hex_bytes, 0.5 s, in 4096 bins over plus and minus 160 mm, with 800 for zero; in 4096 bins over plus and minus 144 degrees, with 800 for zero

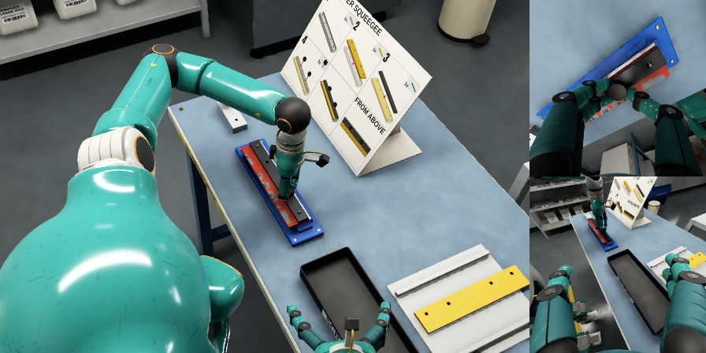R 125 877 434, 4 45 89, 100 -2 -4, 126, tips 0 -75 146, 12 74 147, -12 74 147. L 56 1051 825, -1 100 0, -23 0 -97, 17, tips 0 19 145, 12 -18 146, -12 -13 146. Base. Camera 1120, 0 77 63, 100 -1 0

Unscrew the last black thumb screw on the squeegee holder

8008008008008008000008008008008008008008008008008168047F47FC8014A4FD08007DC7EA8008287EE80081B7EB800800800
